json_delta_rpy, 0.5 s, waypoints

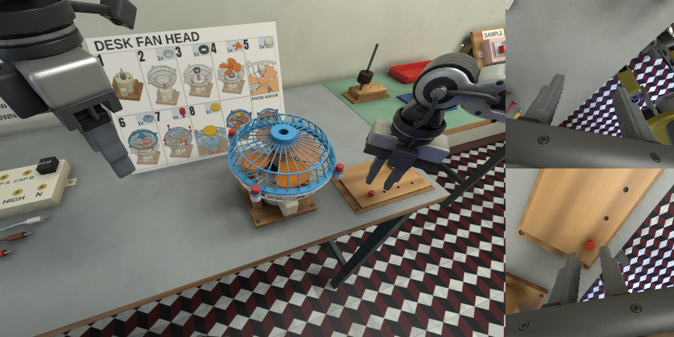R 420 -245 67, 0 0 -100, -41 -91 0, 24. L 313 190 227, 0 0 -100, -63 -78 0, 58. Base. Head 2 47. Camera 120 3 414, 68 3 -73, 4 -100 0

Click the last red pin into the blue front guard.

{"right": {"position": {"x": -0.2, "y": -0.3, "z": -36.7}, "rotation": {"roll": 0.0, "pitch": -0.2, "yaw": 0.0}}, "left": {"position": {"x": -0.1, "y": 0.1, "z": 0.0}, "rotation": {"roll": 0.0, "pitch": -0.1, "yaw": 0.0}}, "base": {"forward": -0.1, "left": 0.0, "turn_left": 0.0}, "head": {"pan": -0.2, "tilt": 0.0}}
